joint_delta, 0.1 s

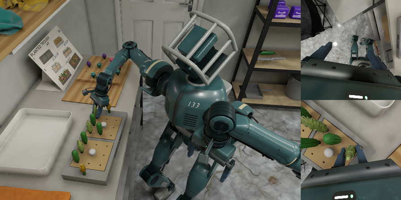R joints 94 112 -99 138 -106 70 -148, 303 -411 78, 35 -2 -94, -5 -100 1, 31. L joints 138 59 -95 111 -52 114 -120, 319 260 352, 0 0 -100, 0 -100 0, 110. Torso joints 361. Base. Camera 727 416 960, -54 -53 -66, -71 70 2

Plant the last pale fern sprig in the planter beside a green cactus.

R498496497498499501502515 L500500500499500501500500 B500500500
